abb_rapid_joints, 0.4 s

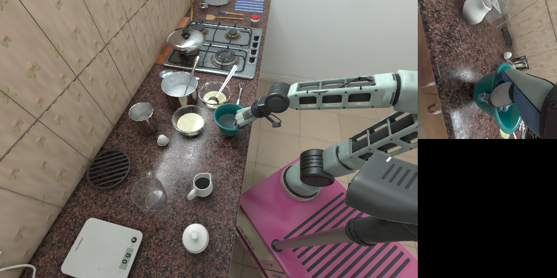R joints -44 -21 -9 136 6 31 -50, 556 136 90, 27 -20 -94, 29 95 -12, 0, tips 18 38 103, 18 53 103, 4 39 93, -7 26 76, -16 29 72. Camera 219 500 742, 46 -27 -85, -52 -86 -1
MoveAbsJ [-44.3,-21.2,-9.0,135.8,6.0,31.4,-49.7], vmax, fine, tool0;
g_MoveTo 0.0;
Set_thumb [18.3,38.2,103.4];
Set_index [18.1,52.8,103.3];
Set_middle [4.2,39.3,92.8];
Set_ring [-7.1,25.9,75.6];
Set_little [-16.5,29.1,72.4];

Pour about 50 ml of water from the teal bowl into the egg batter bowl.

MoveAbsJ [-45.4,-18.7,-11.1,133.4,7.0,30.7,-52.1], vmax, fine, tool0;
Set_thumb [10.9,67.5,84.8];
Set_index [17.5,38.7,97.8];
Set_middle [4.7,32.8,87.4];
Set_ring [-6.8,21.2,69.0];
Set_little [-15.4,29.5,72.5];
